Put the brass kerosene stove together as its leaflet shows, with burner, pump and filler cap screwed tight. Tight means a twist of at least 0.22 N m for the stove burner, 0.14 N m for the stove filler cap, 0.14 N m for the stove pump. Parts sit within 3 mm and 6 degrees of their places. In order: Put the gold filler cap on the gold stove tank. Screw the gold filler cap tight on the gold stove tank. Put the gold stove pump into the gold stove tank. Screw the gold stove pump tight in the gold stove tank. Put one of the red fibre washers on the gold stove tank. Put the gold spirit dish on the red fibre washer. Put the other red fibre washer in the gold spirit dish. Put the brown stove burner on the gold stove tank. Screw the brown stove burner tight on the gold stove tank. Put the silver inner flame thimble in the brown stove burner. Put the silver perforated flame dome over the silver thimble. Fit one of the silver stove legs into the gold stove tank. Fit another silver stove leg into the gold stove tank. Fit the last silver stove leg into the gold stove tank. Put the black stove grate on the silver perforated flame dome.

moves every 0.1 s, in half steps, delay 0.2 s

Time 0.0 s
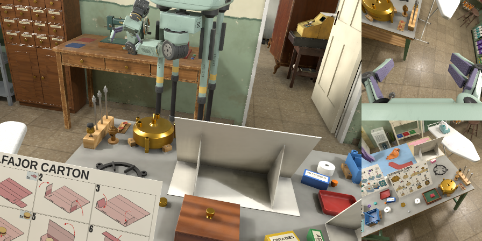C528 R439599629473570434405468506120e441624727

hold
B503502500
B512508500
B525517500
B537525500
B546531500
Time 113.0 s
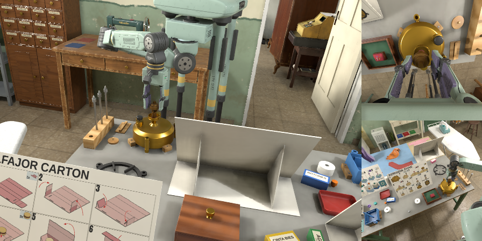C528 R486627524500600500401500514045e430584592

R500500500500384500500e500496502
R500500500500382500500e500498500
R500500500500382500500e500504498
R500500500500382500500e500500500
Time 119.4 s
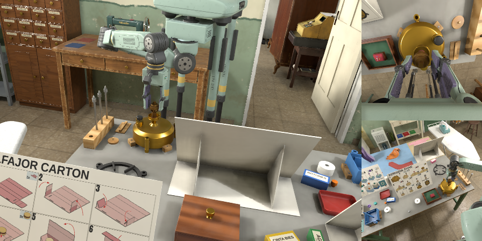C528 R486627524500600500401500514045e430584592

R500500500500384500500e500496502
R502500500500384500500e502492502
R500500500500382500500e500498502
R500500500500382500500e500498502
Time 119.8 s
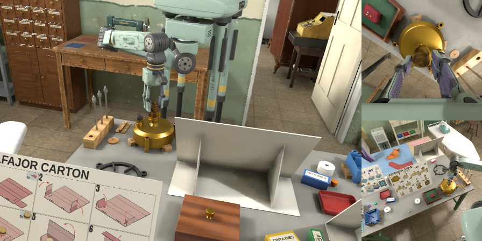C528 R486627524500600500423500436045e430583592

R500500500500382500500e498502502
R500500500500384500500e500498502
R500500500500382500500e498504500
R500500500500384500500e500500500
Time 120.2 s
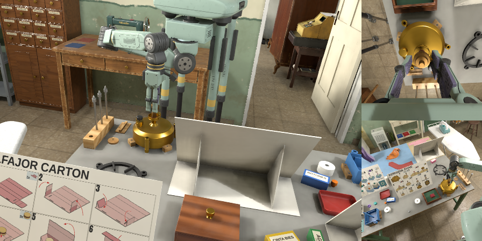C528 R486627524500600500495500400045e430584593

R500500500500380500500e500504498
R500500500500384500500e500498502
R500500500500382500500e500502498
R500500500500382500500e500498500
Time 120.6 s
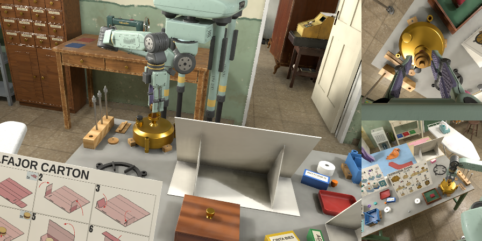C528 R486627524500600500570500429045e430584593

R500500500500382500500e500504498
R500500500500382500500
R500500500500392500481
R500500500500432500500
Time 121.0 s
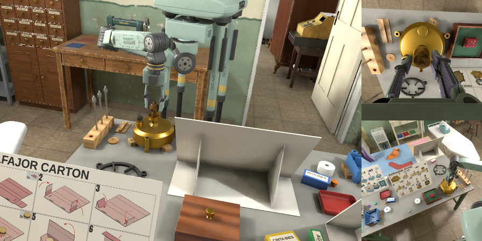C528 R486627524500600500600500505045e429586592

R500500500500482500500
R500500500500544502500
R500500500500590502500e506456516
R500500500500612500500
